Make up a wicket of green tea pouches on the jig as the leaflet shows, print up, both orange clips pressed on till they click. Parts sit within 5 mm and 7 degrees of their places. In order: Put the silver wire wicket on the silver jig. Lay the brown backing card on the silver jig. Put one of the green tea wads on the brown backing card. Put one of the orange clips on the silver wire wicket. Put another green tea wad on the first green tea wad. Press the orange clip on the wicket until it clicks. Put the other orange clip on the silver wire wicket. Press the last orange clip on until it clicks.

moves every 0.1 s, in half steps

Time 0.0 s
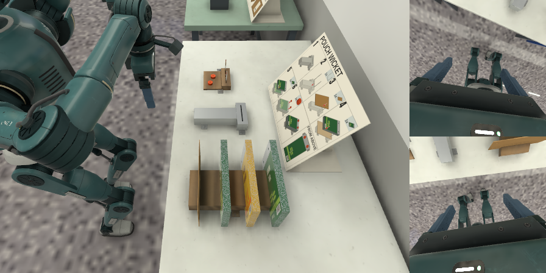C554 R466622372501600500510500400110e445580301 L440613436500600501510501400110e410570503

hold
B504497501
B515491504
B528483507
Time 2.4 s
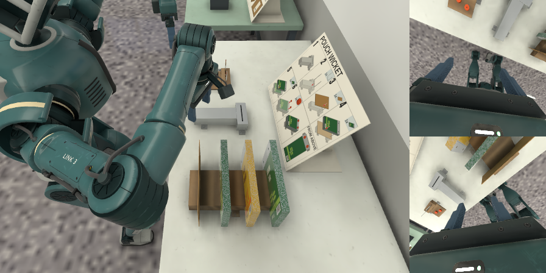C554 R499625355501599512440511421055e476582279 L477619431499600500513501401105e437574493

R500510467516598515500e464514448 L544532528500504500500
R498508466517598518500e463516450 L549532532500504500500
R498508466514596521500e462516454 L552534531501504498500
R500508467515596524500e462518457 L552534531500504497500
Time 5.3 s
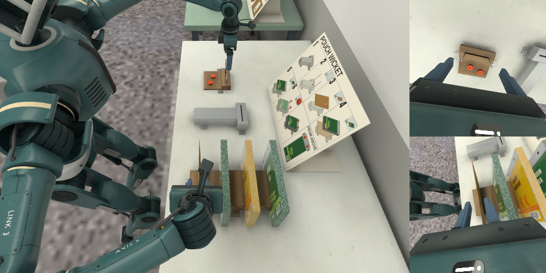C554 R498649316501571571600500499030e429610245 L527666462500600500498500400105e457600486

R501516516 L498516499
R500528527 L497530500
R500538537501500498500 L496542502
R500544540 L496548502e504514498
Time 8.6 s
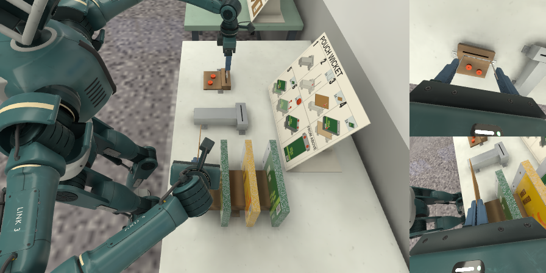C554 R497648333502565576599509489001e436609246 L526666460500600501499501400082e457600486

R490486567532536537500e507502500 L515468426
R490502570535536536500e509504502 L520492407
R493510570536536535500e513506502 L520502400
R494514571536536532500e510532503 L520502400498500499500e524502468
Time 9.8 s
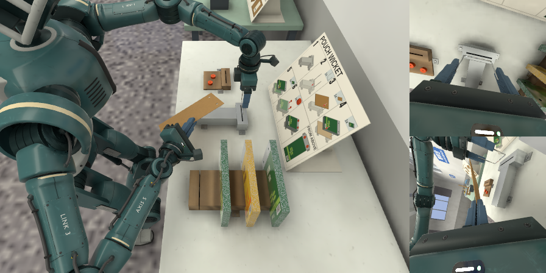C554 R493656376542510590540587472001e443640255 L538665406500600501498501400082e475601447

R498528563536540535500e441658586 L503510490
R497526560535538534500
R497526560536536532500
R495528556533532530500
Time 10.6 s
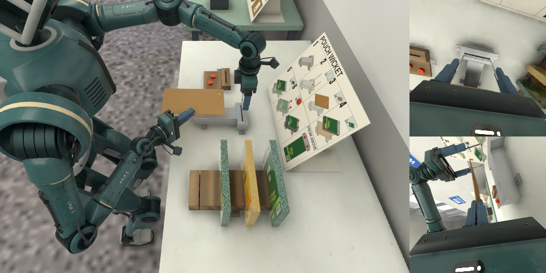C554 R493665394572500569499600500001e413681293 L538666405500600500498500400082e476602446

R499500502
hold
L500502500
L500506500
L500510500
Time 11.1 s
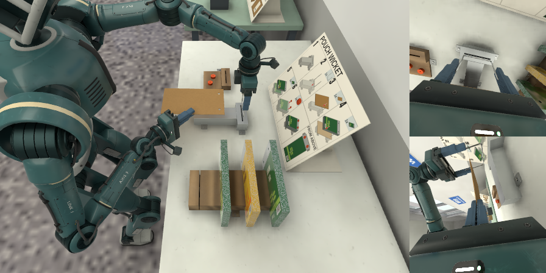C554 R492665394572500569500600500001e412681294 L538667405500600500498500400082e476602446

L500514500
L497518500
L497516500
L500512500
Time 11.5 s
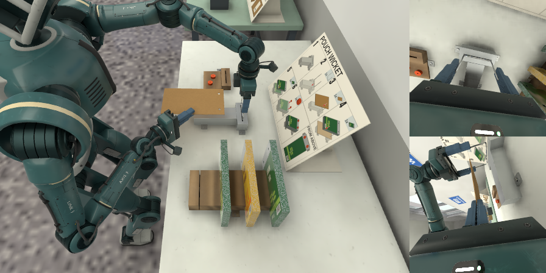C554 R492665394572500569500600500001e412681294 L538670405500600501498501400082e476604446

L500508500
L500510500
L500518500
L500530500
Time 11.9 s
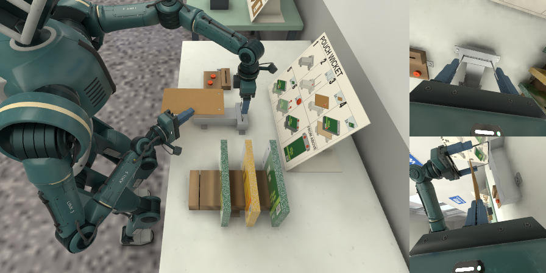C554 R492665394572500569500600500001e412681294 L538672405500600501498501400082e476605446

L502536501
L502526501
L500514500
hold
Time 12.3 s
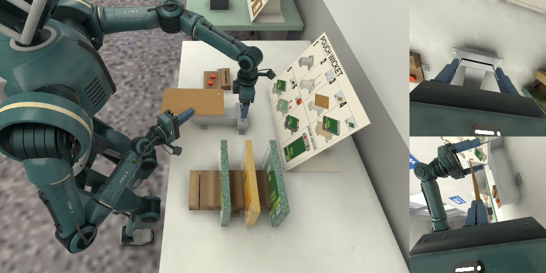C554 R492665394572500569500600500001e412681294 L538677405500600501498501400082e476609445

hold
L500504500497502500515
Le502498501
L500504500500500500500
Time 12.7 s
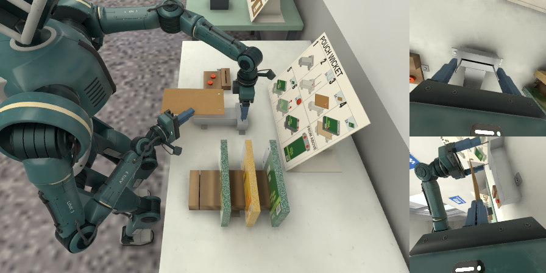C554 R492665394572500569500600500001e412681294 L538678405500600500497500400094e476609446

hold
L500494500500500500513
L500486500
R504500501 L500468500
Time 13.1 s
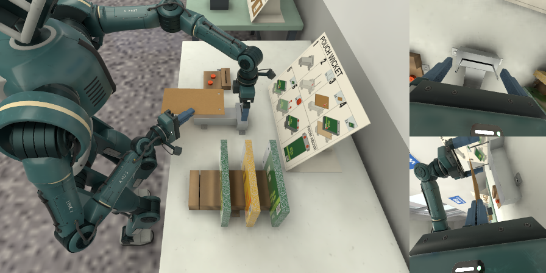C554 R493665394572500569500600500001e412681294 L538677405500600500498500400110e476608446

R514500501 L500446500
R527500500 L502430501
R538500499 L500420500e496454499
R538500499 L498416499
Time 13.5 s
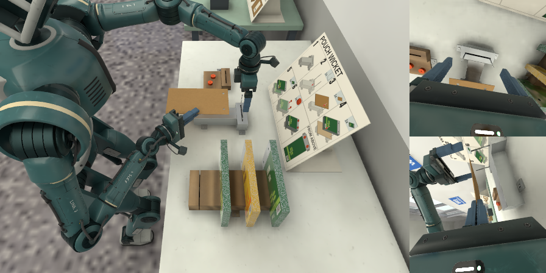C554 R498665394572500569500600500001e418681294 L538663405500600500498500400110e475600446

R533500500 L498420499
R523500500 L500434500
R510500500 L500456500
L500478500
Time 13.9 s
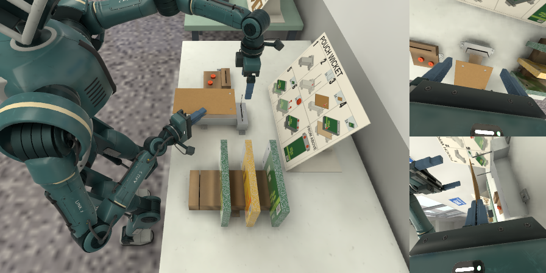C554 R503665394572500569500600500001e423681294 L538649405500600500498500400110e475594446

L500492500
L500498500
R500500500
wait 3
R499500502
hold
hold
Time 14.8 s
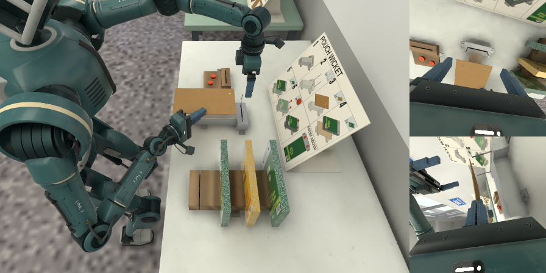C554 R503665394572500569500600500001e422681294 L538647405500600500498500400110e474593445

hold
R510500500
R522498497
R538498496
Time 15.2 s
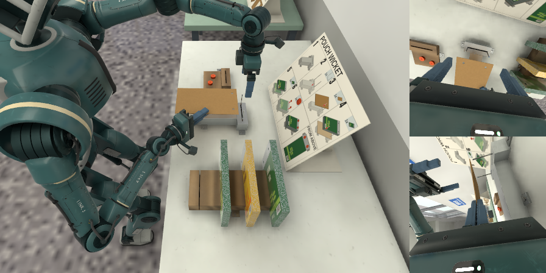C554 R506665394572500569500600500001e424681294 L538647405500600500498500400110e474593445

R545498496
R544498498
R535498496
R520502497
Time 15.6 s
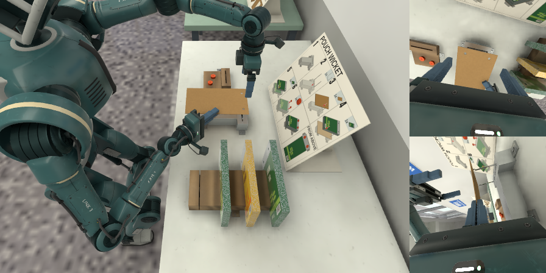C554 R514665393572500569500600500001e432680294 L538648405500600500498500400110e474593445

R506506499
R499510502
R499512502
R500520500498500499500
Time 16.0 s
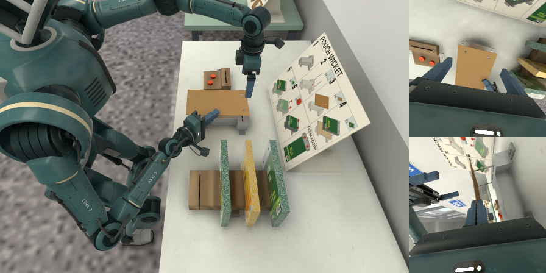C554 R515667393572500569500600500001e432680295 L538647405500600500498500400110e474593445

R500528500496500499500
R500536500487500500500
R499538502482500501500
R502532501483500500500
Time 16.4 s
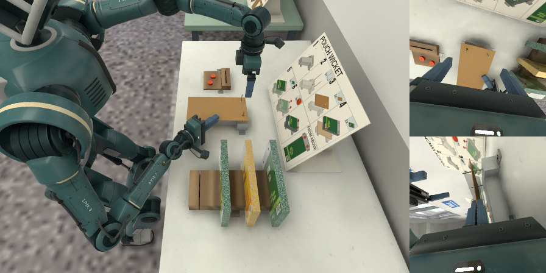C554 R515675394572507569500600490001e432680294 L538648405500600500498500400110e474593445

R500520503487500500500
R500510500
hold
hold
hold
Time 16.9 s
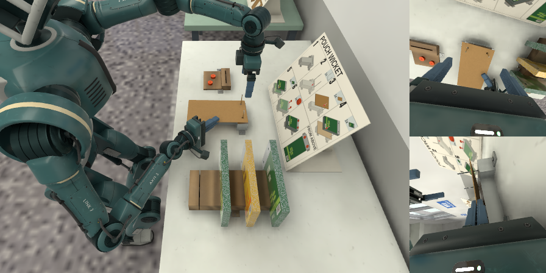C554 R515677394572510569500599486001e433680294 L538647405500600500498500400110e474593445

R500498500500500500540
R500498500500500500540
R499500502500500500540
R499500502500500500535
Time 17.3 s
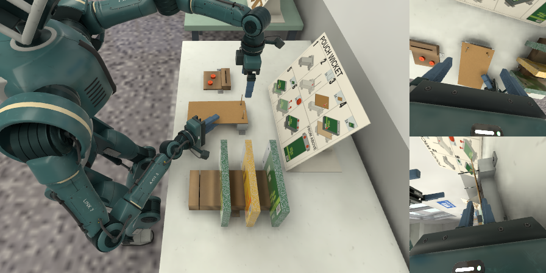C554 R515676394572510569500599486024e433680294 L538647405500600500498500400110e474593445

R500500500
hold
hold
hold
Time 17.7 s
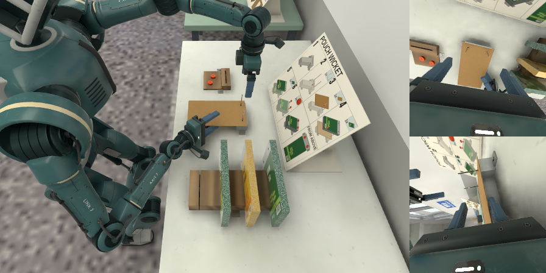C554 R515676394572510569500599486050e433680294 L538647405500600500498500400110e474593445

R495500496e499496492
R487498488e492494484
R474496475e475494474
R460496463e459492464
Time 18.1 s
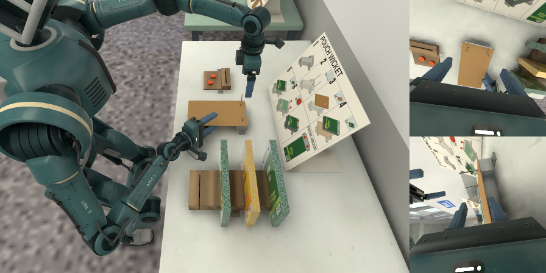C554 R512676391572510569500599486050e431679290 L538648405500600500498500400110e474593445

R459484452493492492496e480468433
R470464440480478480500
R480448433470466470500
R484442428465458466500
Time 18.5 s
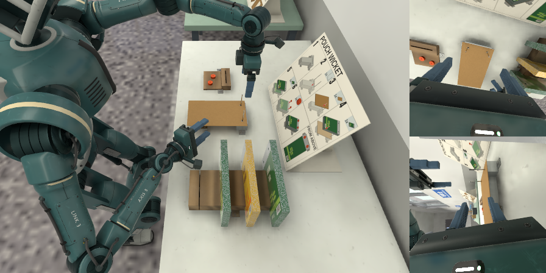C554 R505670379563511577515595474046e434664270 L538648405500600500498500400110e474593445

R485442426464456465500
R488444423463456462500
R492446421463456462500
R496450419465456464500e491360456
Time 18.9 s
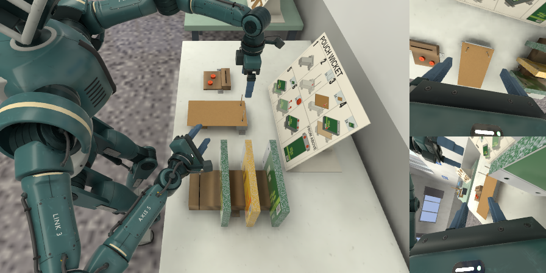C554 R502658363540520589549577461046e442629251 L538648405500600500498500400110e474593445

R504454415465456464500e475404474
R506464415462456464500
R516470415462458464500
R524476415462458464500
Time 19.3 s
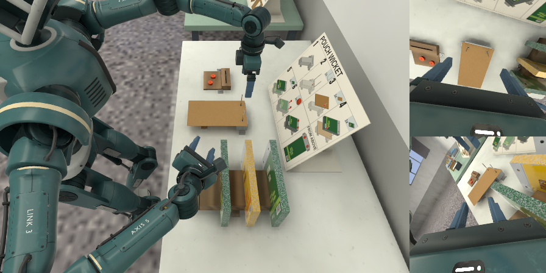C554 R503649344519536591579549464046e436613247 L538647405500600500498500400110e474593445

R531482416462458464500
R540490413462458464500
R544496415462458464500
R544502418464460465500
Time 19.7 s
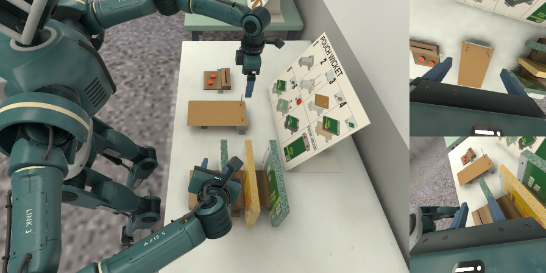C554 R510647326505558581597517482046e440614248 L538647405500600500498500400110e474593445

R536504432470468473500
R525506456480476480500
R514506478487486488500
hold
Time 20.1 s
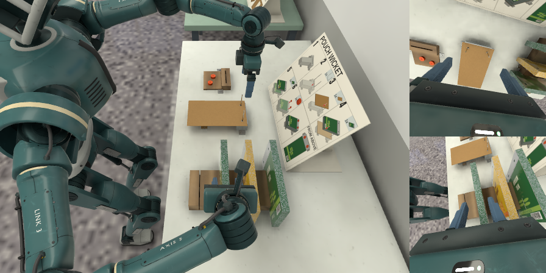C554 R516648316501570572600500498046e445616250 L538648405500600500498500400110e474593445

hold
hold
R501506508
R501516516
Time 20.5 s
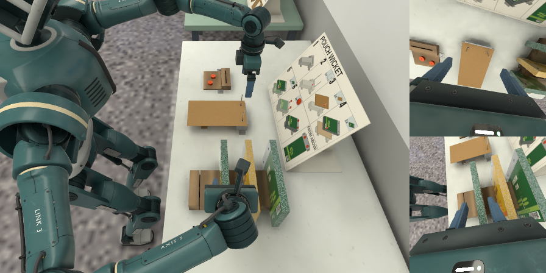C554 R516648316502570571600499498046e445616250 L538647405500600500498500400110e474593445

R501530526
R501540536
R502546541
R502544541
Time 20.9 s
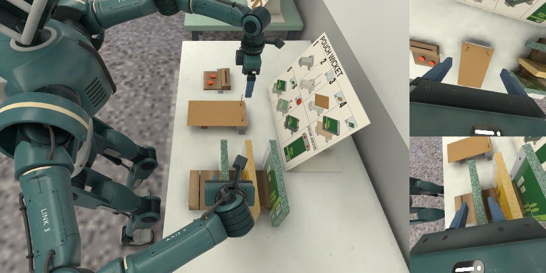C554 R516656323501570571600499499046e448620251 L538647405500600500498500400110e474593445

R500534530
R500522520500500500463
R501510508
hold
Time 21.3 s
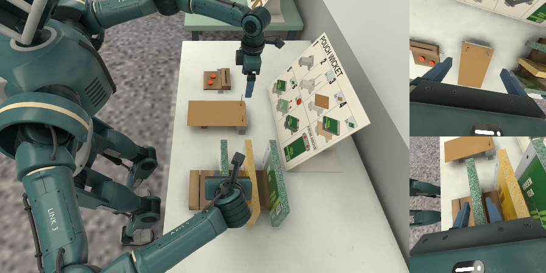C554 R517662328501570571600499499032e450622253 L538647405500600500498500400110e474593445

hold
hold
hold
R500496500
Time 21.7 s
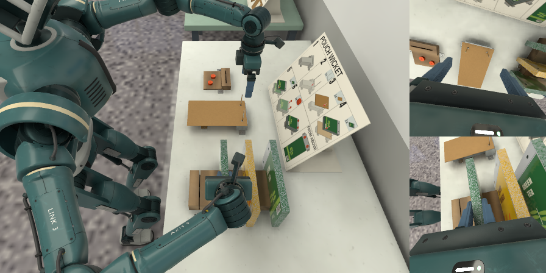C554 R517662328501570571600499499020e450622253 L538648405500600500498500400110e474593445

R500488500
R500474500
R500452500
R499434504502502501500
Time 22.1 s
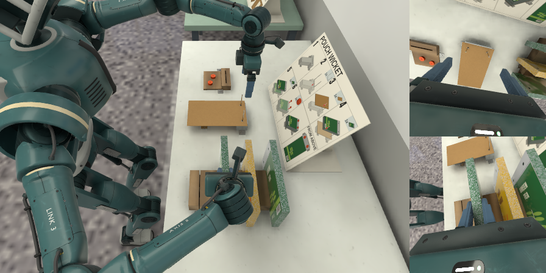C554 R517654328502570571600499498020e450621252 L538648405500600500498500400110e474593445

R493436522511514516500
R488452543522528531500
R486470555527536538500
R484484558527536540500
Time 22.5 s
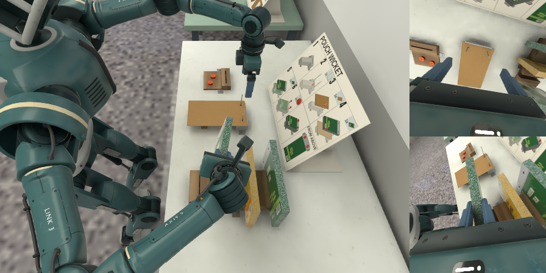C554 R514645337503559580595523479020e450620252 L538648405500600500498500400110e474593445

R483496560528536539500
R486504559531536538500
R487512558532538537500
R488520559531538536500
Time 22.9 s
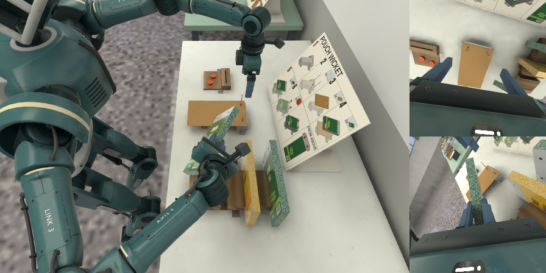C554 R511647350512542590576555464020e448621251 L538648405500600500498500400110e474593445

R490528560532538534500
R492532561533538532500
R493536562535538534500e510528510
R493534562536538532500e517536518
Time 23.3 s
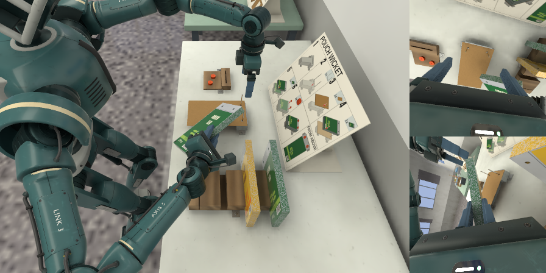C554 R509654363530523592548580464020e448626253 L538647405500600500498500400110e474593445

R498530566536538529500
R501530568536538529500
R508522573537538528500e497624560
R512514577538540526500e485642584
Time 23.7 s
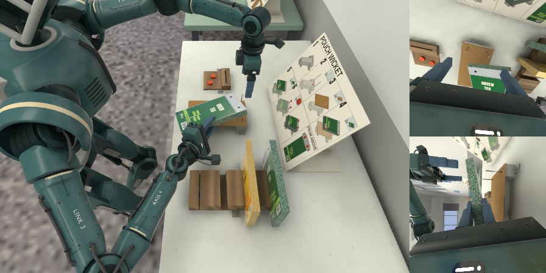C554 R510659379553508585520596478020e450645262 L538648405500600500498500400110e474593445

R518510579536540525500e472644607
R522506574535536524500e463630620
R518508553527528518500e463594602
R510510533517518510500
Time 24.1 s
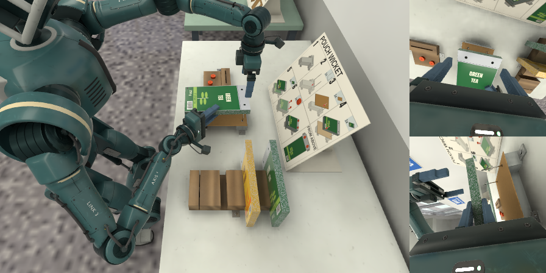C554 R514661392571501571501600498020e444671284 L538648405500600500498500400110e474593445

R504506515509508504500
R501500506
hold
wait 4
R500496500
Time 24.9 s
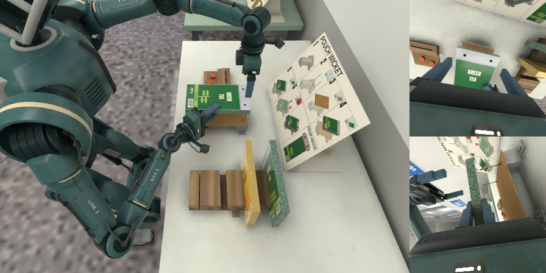C554 R514662393572500569500600500020e441675288 L538648405500600500498500400110e474593445

hold
hold
hold
R502504501
R500510503
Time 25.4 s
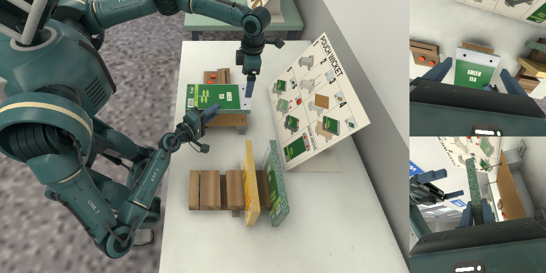C554 R515662393572500569500600500020e442675288 L538648405500600500498500400110e474593445

R499514502
R499516502e480512513
R499522502500500500500e475514516
R500526500497500500500e479512512
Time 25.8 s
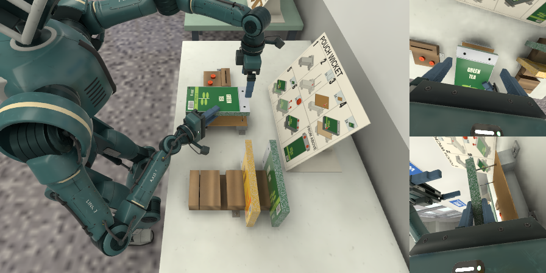C554 R515666394572500569500600500020e438677291 L538647405500600500498500400110e474593445

R499532502492500501500e492504504
R502536501487500500500e504498498
R502530501488500499500
R500520500491500498500
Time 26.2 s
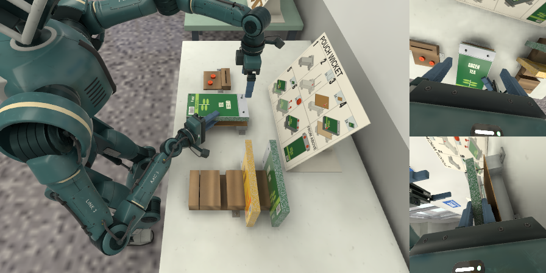C554 R515673394572506569500600492020e437677291 L538648405500600500498500400110e474593445

hold
R500502500
hold
hold
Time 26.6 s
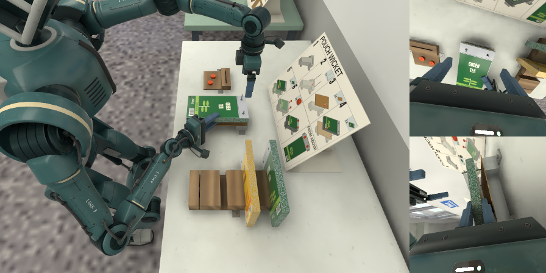C554 R515674394572507569500599490020e438677291 L538648405500600500498500400110e474593445

R499498502500500500510
R499498502500500500506
hold
hold
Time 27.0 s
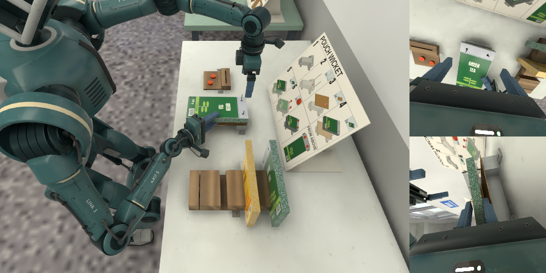C554 R515674394572507569500599490026e438677291 L538648405500600500498500400110e474593445

R498500499 L499500502500500500460
R491500496 L496502512500500500460
R480500490 L490504527498500499460
R463500482 L478508549497500500460
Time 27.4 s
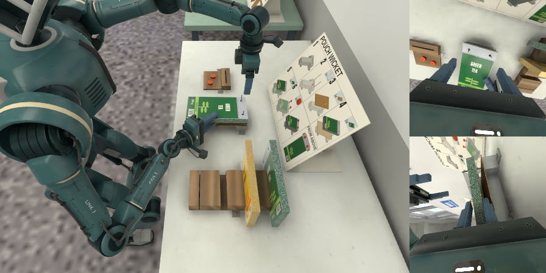C554 R513674393572507569500599490026e436677290 L537648408500600500498500400088e474593449

R449500474 L469512572497500500460e476492585
R444500471e450492467 L464514585496498499460e465492596
R448494469498498499520 L462514591496498499462e460500597
R475480456488486489500 L460520593497500500500e454506591
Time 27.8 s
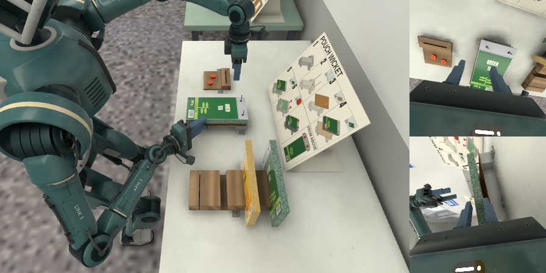C554 R502674387572507569500599489030e426675283 L529651425501600497499497400052e467592469

R508464446477474478500 L460524590497500500500
R532452437470466470500 L459536584
R542444434468462466500 L457550580
R544444431466462465500 L458566566502500501500
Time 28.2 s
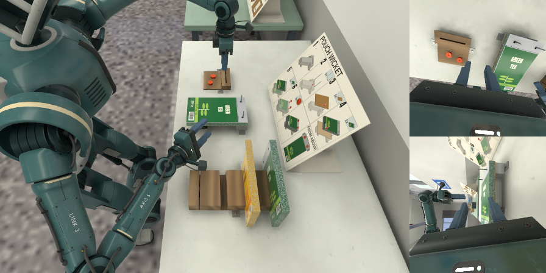C554 R506664374556510582525593472046e441653262 L520659443501600496499496400032e456596486

R546444429466462465500 L459578552503500502500e468526539
R547446428467462468500 L462586541506500502500e477528528
R547450428467464468500 L464588535507500500500e482528521
R549454424467464468500 L468580529506500502500
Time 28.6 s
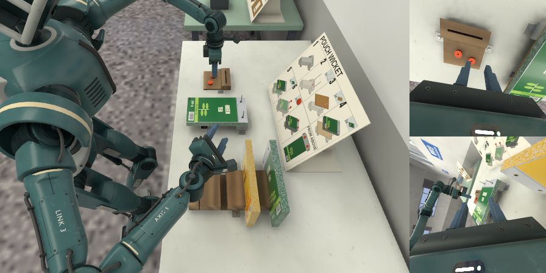C554 R516653359535520591556574462046e448627253 L511677453500600499498499400032e450602493

R552460424467462468500 L478564523
R555468426465462466500 L488544513
R560476427465462466500 L496528505
R564486425465464466500 L500514500
